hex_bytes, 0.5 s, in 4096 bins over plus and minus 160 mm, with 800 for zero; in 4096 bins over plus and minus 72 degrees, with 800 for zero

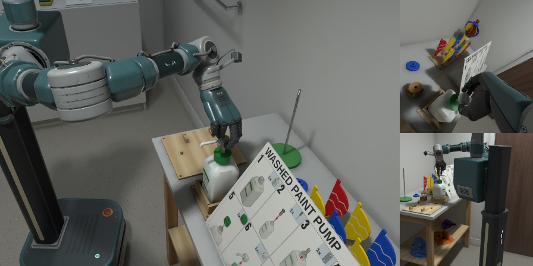R 85 588 691, -1 100 0, 56 1 -83, 28, tips 15 24 124, 23 67 125, 5 67 125, -10 43 56, -22 42 51. Base. Camera 816, 2 64 77, 100 -4 0

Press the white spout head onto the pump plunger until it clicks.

7B77E36A280080080074A7FE76C8008028AA80180D8A98028037E285F7FB7EF847800800800
